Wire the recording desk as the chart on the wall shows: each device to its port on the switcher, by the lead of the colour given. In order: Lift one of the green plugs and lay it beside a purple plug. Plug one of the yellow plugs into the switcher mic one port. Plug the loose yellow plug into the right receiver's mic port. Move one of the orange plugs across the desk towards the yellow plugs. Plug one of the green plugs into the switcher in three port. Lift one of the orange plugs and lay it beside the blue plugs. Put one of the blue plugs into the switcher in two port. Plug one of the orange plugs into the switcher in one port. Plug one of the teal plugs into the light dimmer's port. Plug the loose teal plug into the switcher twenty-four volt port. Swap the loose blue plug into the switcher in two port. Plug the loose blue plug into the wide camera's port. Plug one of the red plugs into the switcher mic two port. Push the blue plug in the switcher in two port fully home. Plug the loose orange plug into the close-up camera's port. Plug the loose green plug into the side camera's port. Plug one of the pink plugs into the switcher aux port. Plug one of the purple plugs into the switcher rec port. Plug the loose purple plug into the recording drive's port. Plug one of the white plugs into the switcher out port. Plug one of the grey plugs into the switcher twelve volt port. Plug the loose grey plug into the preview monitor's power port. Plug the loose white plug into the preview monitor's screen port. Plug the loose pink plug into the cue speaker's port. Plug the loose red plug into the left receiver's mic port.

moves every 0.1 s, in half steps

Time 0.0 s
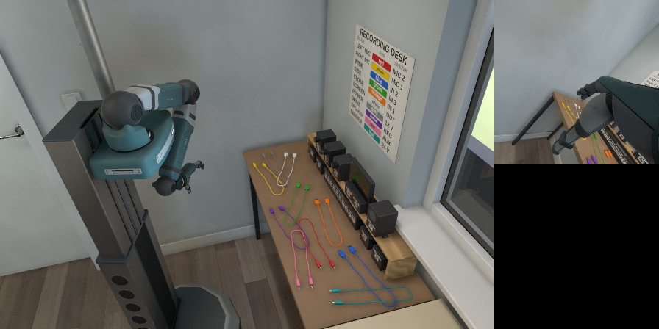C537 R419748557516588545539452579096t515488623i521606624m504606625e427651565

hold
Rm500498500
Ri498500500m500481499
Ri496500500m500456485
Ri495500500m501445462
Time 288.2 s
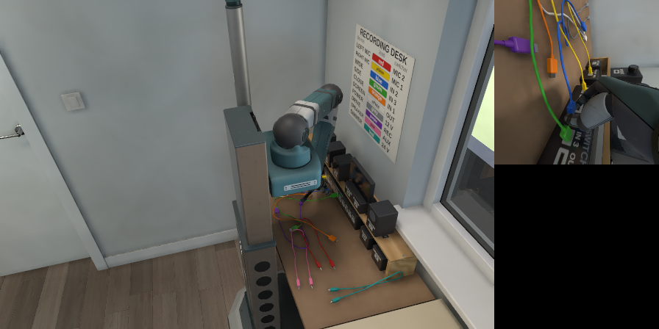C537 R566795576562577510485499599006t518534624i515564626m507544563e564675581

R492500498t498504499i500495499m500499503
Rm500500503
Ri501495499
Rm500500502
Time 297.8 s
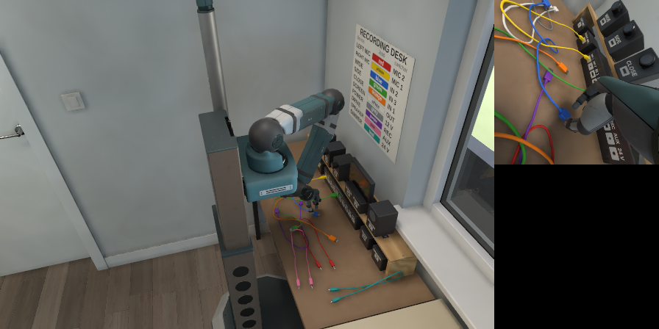C537 R547798550518598489553500585013t515527624i516566625m506543573e562672562

R500530500t500499500i500502500m500500501
R500522500i500501500m500500501
R500512500
hold
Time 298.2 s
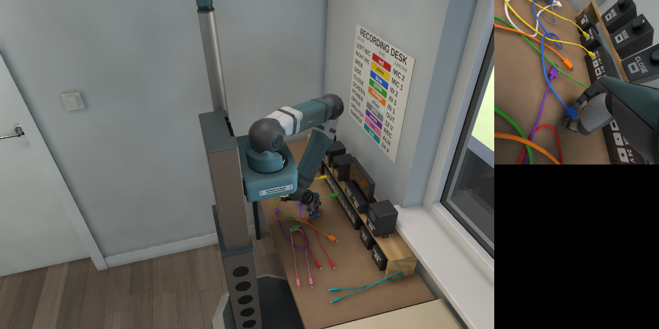C537 R547803550518598489553500585014t515527624i516567625m507543574e561676562

Rt500502500i500499500
Rt500504499i500496499m500500497
hold
Rm500500497
Rm500500497
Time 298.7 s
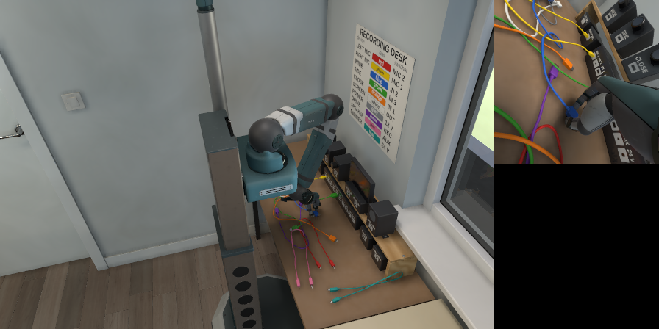C537 R547803550518598489553500585009t515529623i516564624m507543571e561676562

Rm500500497
Rm500500497
Rm500500497
Rm500501498
R498502500497490493500t500502500
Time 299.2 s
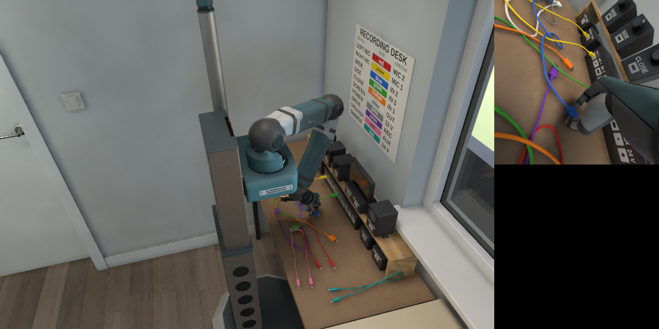C537 R547803550518598489553500585009t515530623i516564624m507544567e561676562

R498502500493478486500
R498502501490472481500
R497504503492472482500i500498500
R497504505492474480500
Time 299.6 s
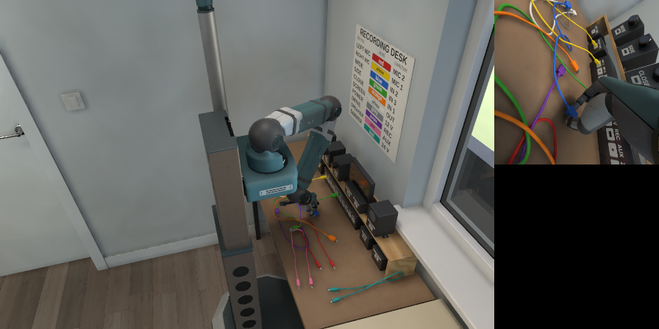C537 R547803550531594488537500593009t515531623i515564624m507544567e559679563

R497504505493472478500
R497506505495474478500t500502500
R497506505495474476500
R497506503496474474500t501503500
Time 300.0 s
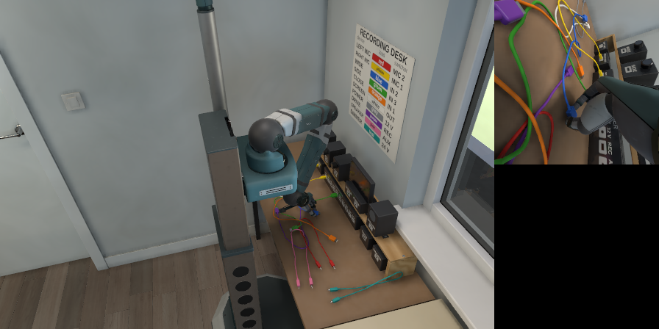C537 R547803551548587491518500598009t514530623i515563624m507544567e556684565

R497506503496476474500
R495506503498478473500
R495506503501478471500i501497500
R495506503501478471500
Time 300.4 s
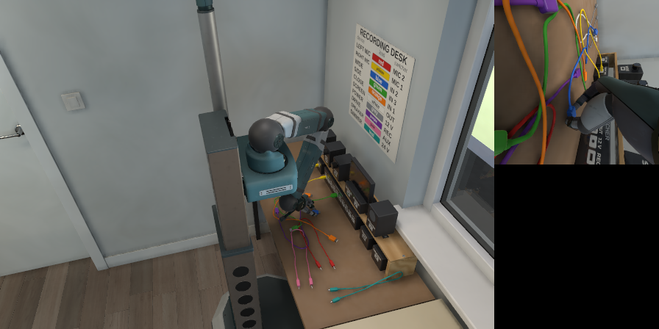C537 R547803552565576499502500600008t514531624i515563625m507544567e553692565

R497506503500480473500
R498506501500488482500t501504499
hold
Rt501505499
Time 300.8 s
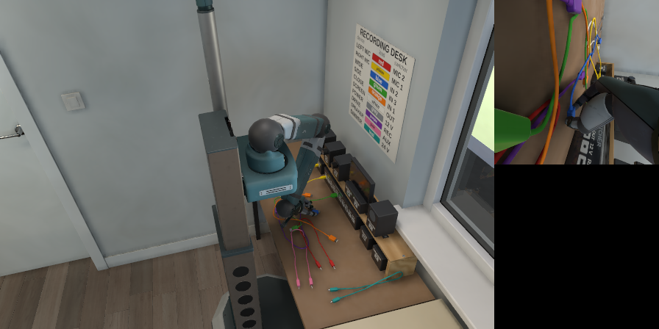C537 R547804552574567506492500600008t515531624i516562625m507544567e550698565

hold
Rt501506499i500496499
Rt501512497i501490497
Rt502517495i502485495m500500498
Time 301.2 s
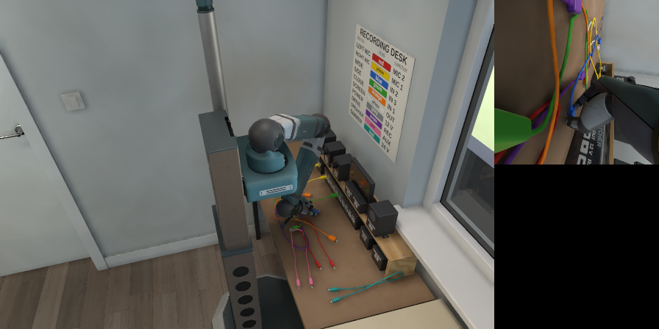C537 R547804552574567506492500600007t515531624i515562625m507544567e550698565

hold
Rt503517495i503484495m500500497
hold
R500502500
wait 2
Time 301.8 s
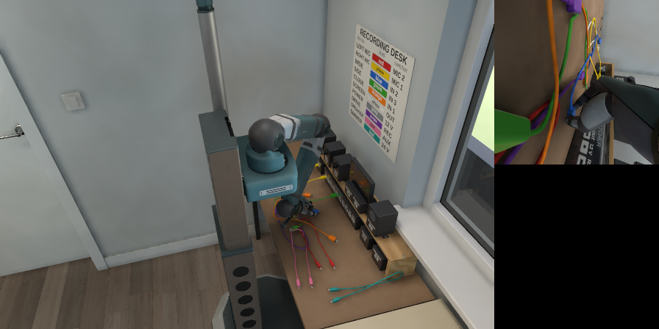C537 R547804552574567506492500600006t515532624i516562625m507544563e550698565

R500480500
R498456501
R488434509500494500500t501514495i501486495m500501499
R476428517500486500500t501508498i501491498
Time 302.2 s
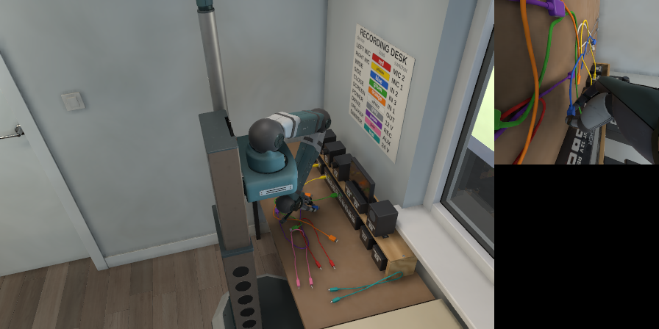C537 R546796553574567507491500600006t515533624i516562625m507545563e550692567

R463436524500480498500t501510497i501490497
R459454527500478498500t501512496i502488496
R463468524500480498500t501514496i502486495
R474480516500486500500t501512496i502488496
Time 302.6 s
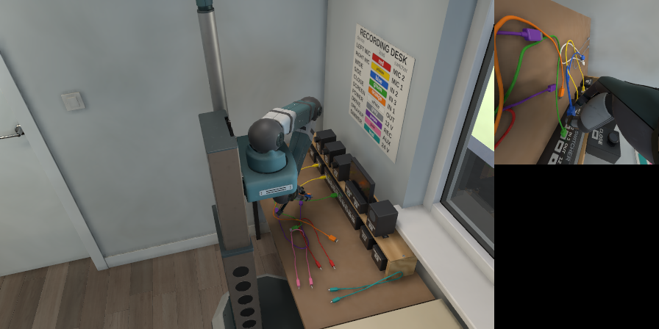C537 R538785559573566518476500597007t515532624i515562625m507545562e542684576

R486490509500492500500t501507498i501494498
hold
Ri501493498
R500500500
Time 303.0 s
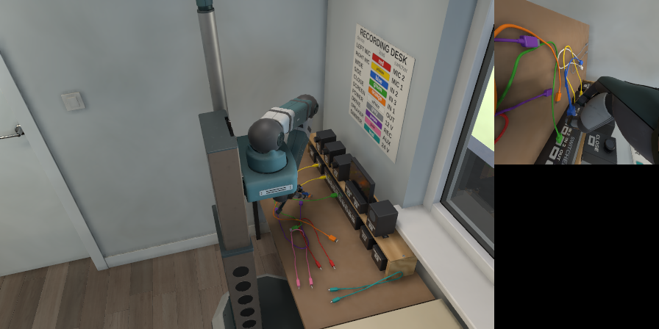C537 R536783560572566520473500596007t515532624i515563625m507545562e540683577

hold
hold
B508500500
B523500500
B539500500
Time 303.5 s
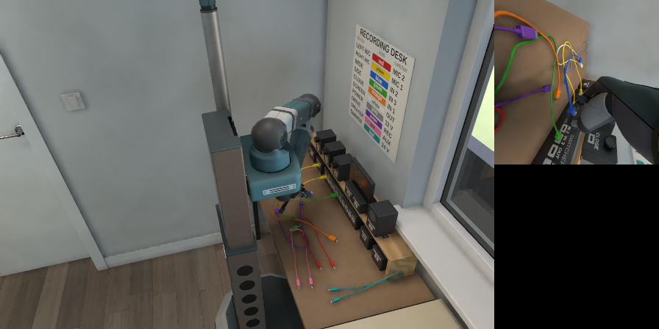C537 R542783561572566520473500596007t515532624i515563625m507545562e543683578

R506502501 B547500500
B547500500
B538500500
B522500500
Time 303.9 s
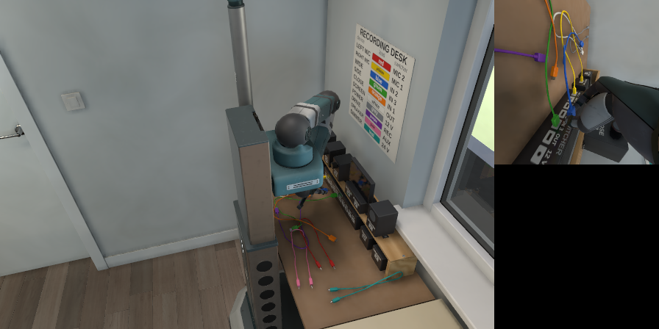C537 R560784565572566520473500596007t515532624i515563625m507545562e561683582

hold
hold
hold
hold
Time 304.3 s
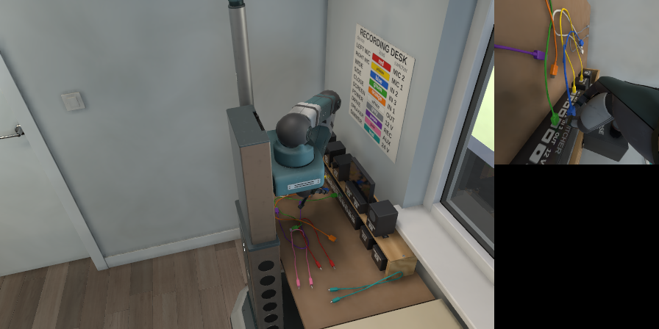C537 R560783565572566520473500596007t515532624i515563625m507545562e563683583

hold
hold
Rt500506498
hold
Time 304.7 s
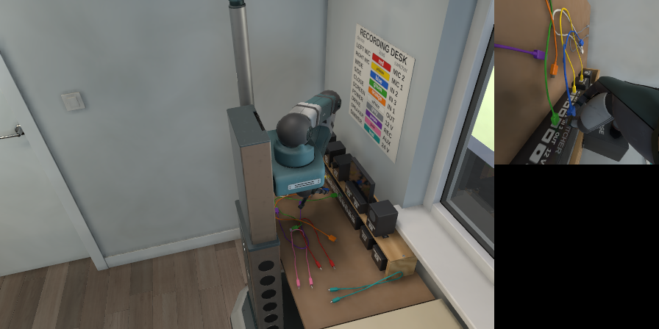C537 R560783565572566520473500596007t515532624i515562625m507545562e563683583

hold
R497518520500494500500
R497536538500490500500
R503550548
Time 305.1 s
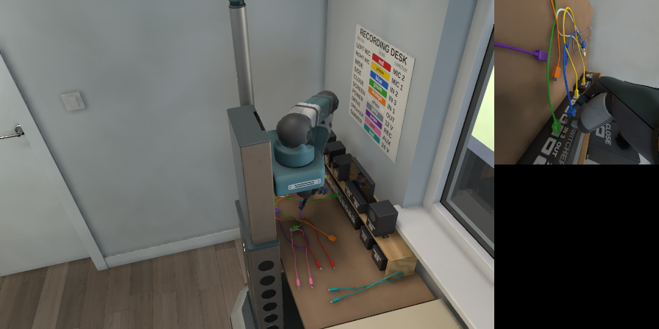C537 R560788570571566523469500595008t515531624i515562625m507545562e561684584

R514550544t500509498i501491498
R524536530500502500500t501511497i502489497
R527518517500506500500t501513497i502488496
R519506507t501514496i502486495
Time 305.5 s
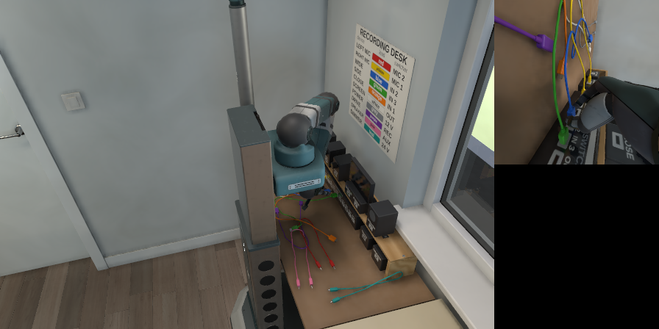C537 R565795576572566522471500596007t515532624i516562625m507545562e561685583

R506502501500502500500t501509498i501492497
Rt501507498i501494498
hold
hold
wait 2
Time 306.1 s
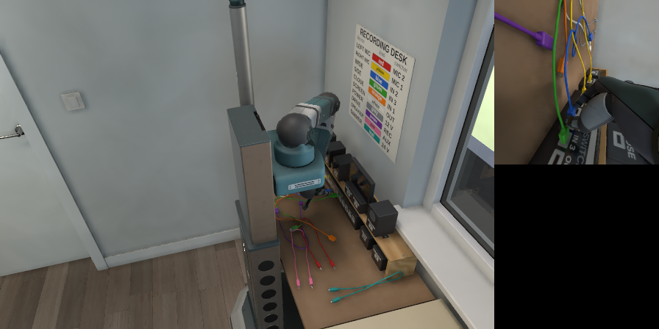C537 R565795576572566522471500596007t515532624i516562625m507545562e562685583

R506498501499504504500
R510498502499506506500
R510498502499506504500
R510498502500504502500
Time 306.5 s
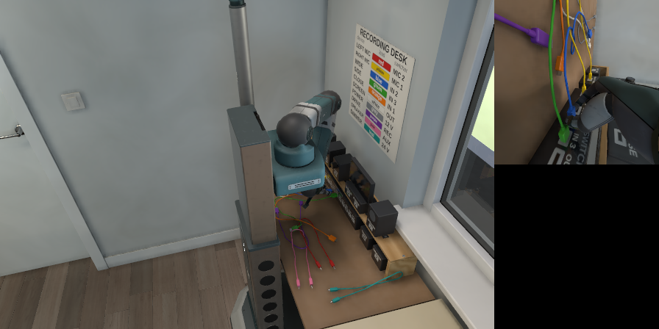C537 R566795576571568519474500597007t515532624i516563625m507545562e563683582

R510500502500504502500t501508498i501490497
R510500502t501509498i502488497
R508500502500502500500t501511497i502487496
R508502502t501512496i502485495
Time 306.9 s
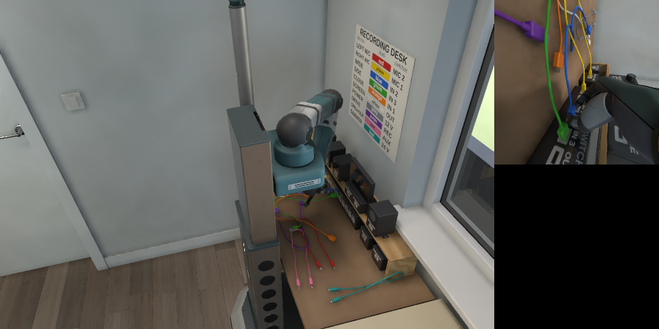C537 R568795577571569517476500597006t516533624i516563625m507545562e565681582

R508502502t501514495i502483494
Rt501515495i503482494
Rt501514495i503483494
hold
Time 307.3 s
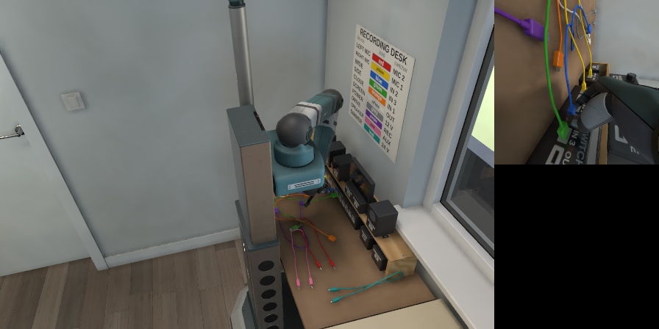C537 R568795577571569517476500597005t516534623i516563625m507545562e565681582

hold
hold
hold
R506502499494492490500t501521492i504475490m500500501
R507504497489486479500t501523491i504473489
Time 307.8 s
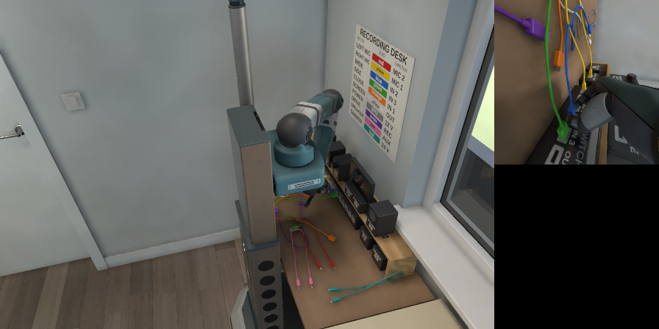C537 R568795577572567517475502597005t516534623i516563625m507545562e565681582

R511504498488482474500i504472488
R516504500486482474500i503473488
R520504501486484474500t501523490
R522504503487486476500
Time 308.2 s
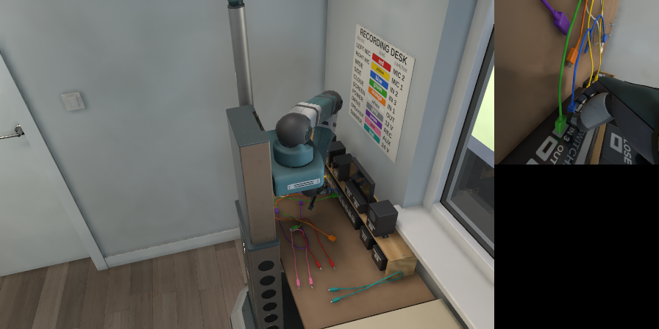C537 R570795576581555521464517592003t520538622i518566626m507545563e565683582

R519504505491490486500
R513504505497498495500
R509504506506508508500t497517493
R503502507512514517500
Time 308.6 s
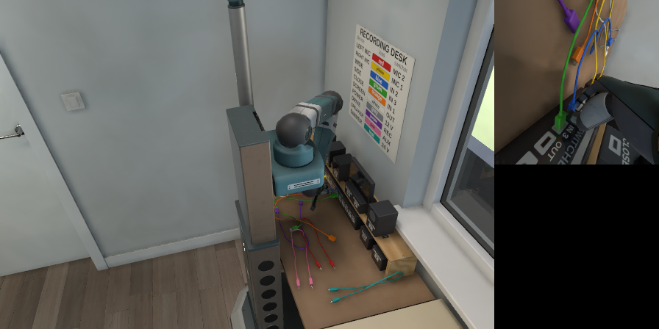C537 R570795576582553522462520590002t521540621i517568626m507545563e565683581

R501502506515518524500
R499502504516520526500
R499502504515520524500t499521491i502471489
R501502504514518520500
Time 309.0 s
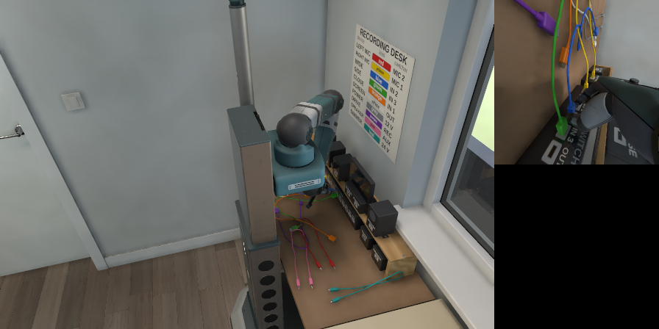C537 R569795576574565518473505596004t518536623i519565626m507545563e566682582

R501502502507510512500
Rt505524489
Rt510521491i494479491m500500499
Rt512517493i493482492
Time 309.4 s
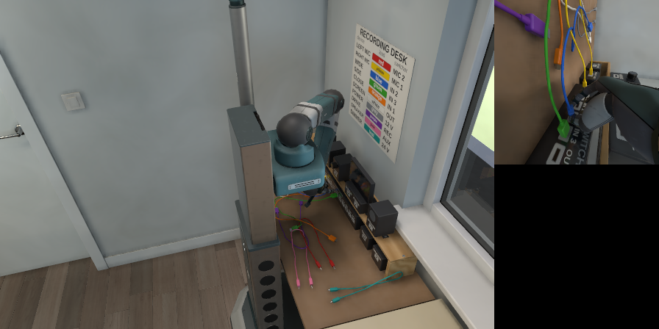C537 R569795576571568516477500597000t511539621i524561626m507545563e566682581

Rt513514495i495484493
Rt509517493i500482493
R502500500t504519491i503480492
Rt499513495i501487496
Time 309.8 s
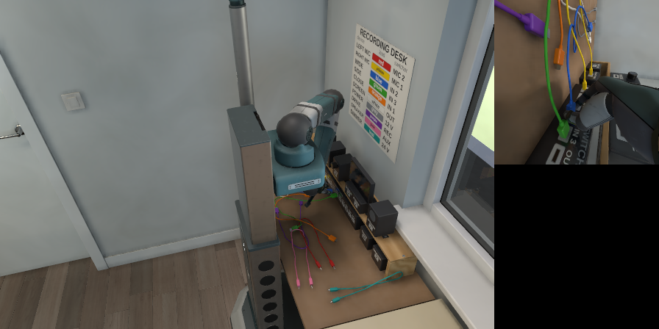C537 R569795577571568517477500597002t524538622i516563625m507545562e566682581

Rt497508497i500491497
hold
Rt496505499i501491498
R496500499t496503499i501491498
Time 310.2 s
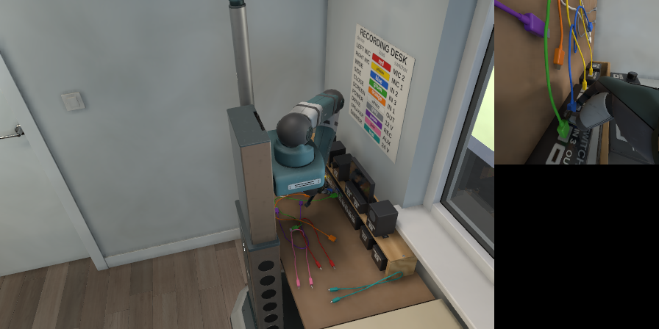C537 R569795577571568517477500597003t523538622i515565625m507545562e566681581

R490500498502498500500i501491498
R486500497
R486500497500496500500t498502499i501493498
R486500497t497500500i501496499m500499502
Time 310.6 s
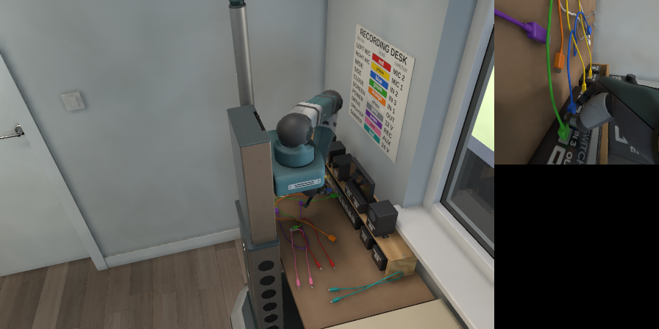C537 R567795576571568518475500597006t520535623i515565626m507545562e564683582

R486500497500496500500t497501500m500499503
Rt497502500m500499504
hold
Rm499500503
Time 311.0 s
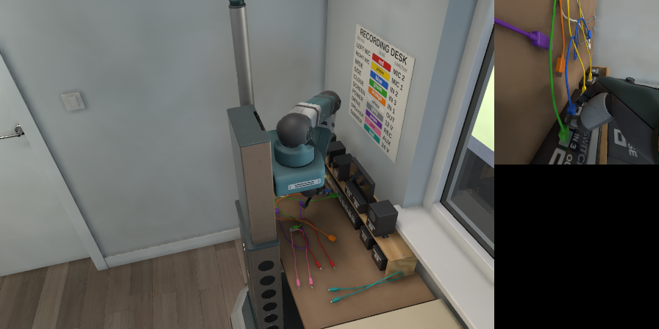C537 R565795576570568519474500596007t517533624i515564625m507544566e563683583

hold
hold
hold
hold
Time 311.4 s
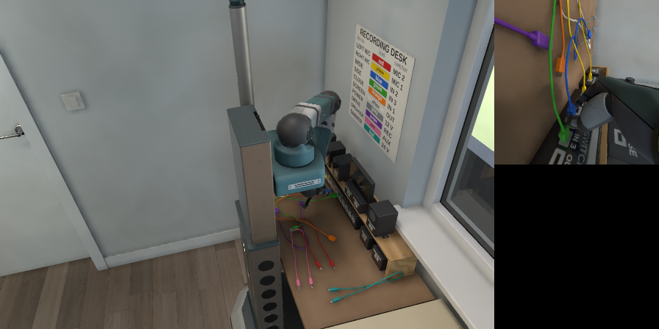C537 R565795576570568519474500596007t517533624i516564625m506544568e563683583

hold
Rt501505499i500496499
Rt501508498i500494499m500500499
Rt502508497m500500497
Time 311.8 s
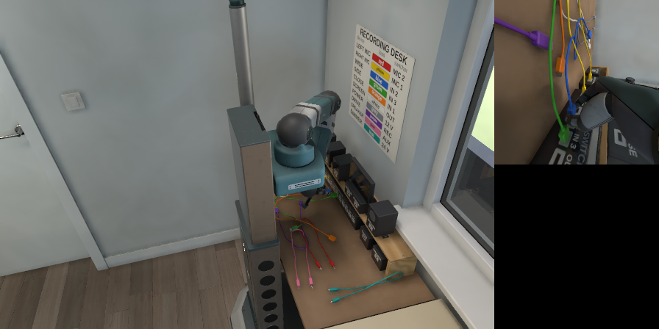C537 R565795576570568519474500596006t517534624i515565626m506544567e563683583

Rt501508497i501493498
Rt501508498i501492498m500500497
Rm500501498
hold
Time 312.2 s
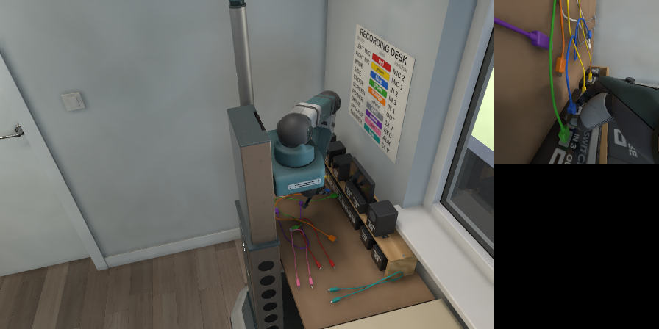C537 R565795576570568519474500596005t518535624i515565626m506545563e563683583

hold
R504500501
R508500502
R512500503499502498500
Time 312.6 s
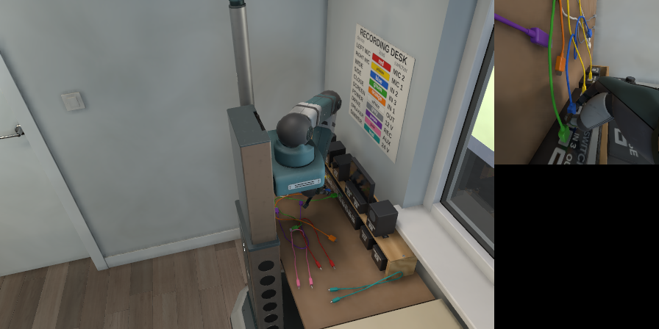C537 R566795576571568519474500597005t518535624i515565626m506545563e563683582

R512500503
R510500502
R510500502500502500500
R510500500500502500500
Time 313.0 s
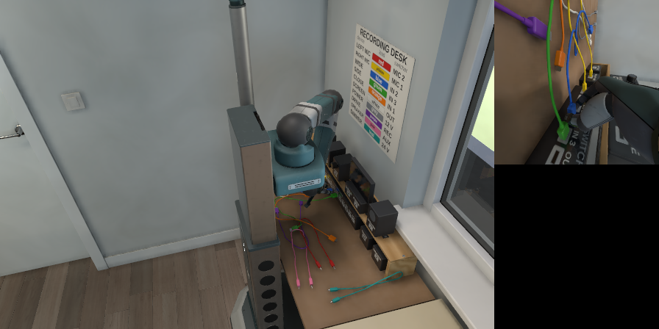C537 R569795577572568518476501597005t519535624i515565626m506545563e565682582

R510500500500502500500
R510500502500502500500t500509497i502490498
R509502504t500511496i502488497
R509502504t499512495i502486496
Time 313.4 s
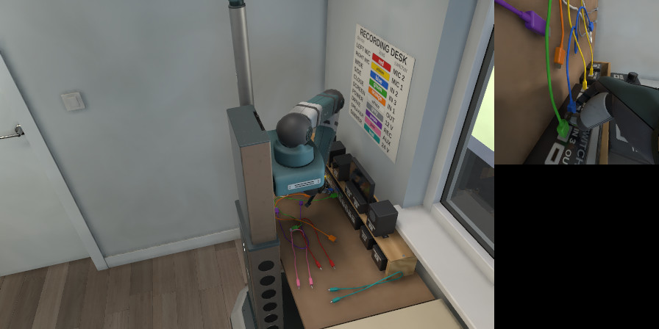C537 R570795577572568516477501597003t521537623i515566626m506545563e566681581

Rt499513495i502483495
Rt499514494i503481494
Ri503480494
Rt498514495
Rt498513495
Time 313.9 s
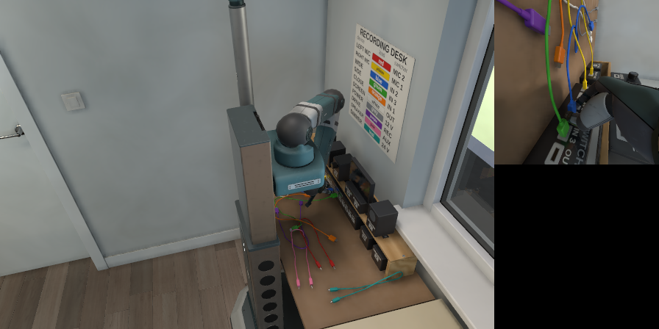C537 R570795577572568516477501597003t521538622i515566626m506545563e566681581

hold
hold
R506500499495492488500t499522491i505473490
R507500497489486479500t499523489i505471489
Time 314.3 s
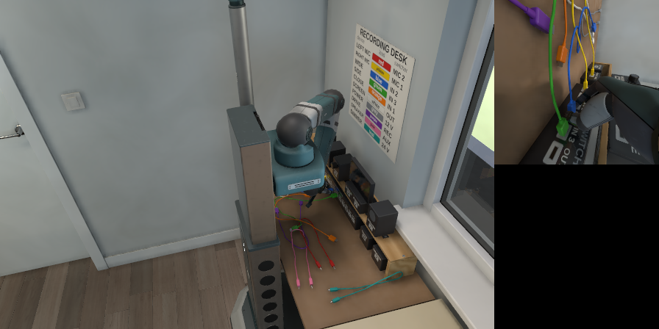C537 R570795577575564517473505596002t522539622i519567626m506545563e566682581

R511500498485482476500
R515502499485482476500t497522490i502469488
R518502500486484474500
R520502501487486476500t495516493i506467487
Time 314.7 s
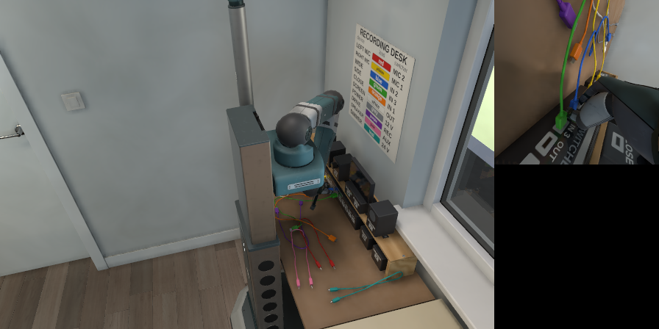C537 R572795576582553521463521591000t525544620i514570627m506545563e566683581

R518502502492490484500
R516502504497498493500
R512502503506508508500
R505500503514516520500
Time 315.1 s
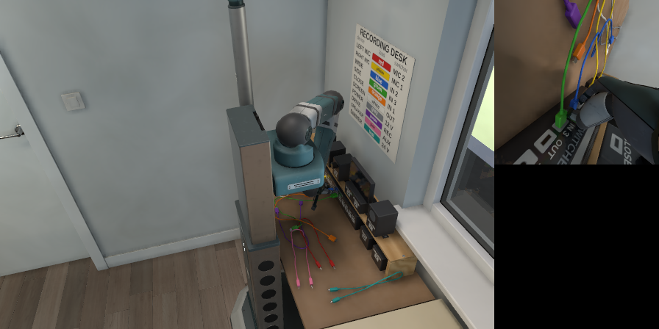C537 R572795576582553521463520591000t525544620i515570627m506545563e566683581

R501500504517520525500
R500500502517520525500
R501500502515520524500t495517492i505467487
R503500503514518520500t497519491i505468487
